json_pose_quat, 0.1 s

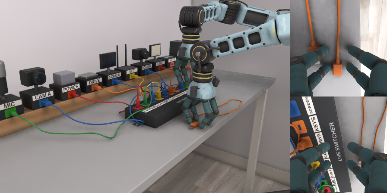R 561 -90 111, 0 0 -100, -51 86 0, 29, tips 18 -22 131, 19 23 131, -19 22 131, -19 -22 131. L 569 54 15, 0 0 -100, -55 83 0, 29, tips 19 23 131, 19 -23 131, -19 -22 131, -19 22 131. Base. Camera 887 817 369, -17 -93 -32, -98 18 0
{"right": {"position": [0.561, -0.090, 0.111], "rotation": [0.001, -0.267, 0.964, -0.001], "gripper": 0.029, "thumb": [0.018, -0.022, 0.131], "index": [0.019, 0.023, 0.131], "middle": [-0.019, 0.022, 0.131], "ring": [-0.019, -0.022, 0.131]}, "left": {"position": [0.569, 0.054, 0.015], "rotation": [0.001, 0.287, -0.958, -0.002], "gripper": 0.029, "thumb": [0.019, 0.023, 0.131], "index": [0.019, -0.023, 0.131], "middle": [-0.019, -0.022, 0.131], "ring": [-0.019, 0.022, 0.131]}, "base": [0.000, 0.000, 0.000]}

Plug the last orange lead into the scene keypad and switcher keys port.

{"right": {"gripper": 0.028}, "left": {"position": [0.569, 0.054, 0.013], "rotation": [0.000, 0.287, -0.958, -0.001], "gripper": 0.030}}
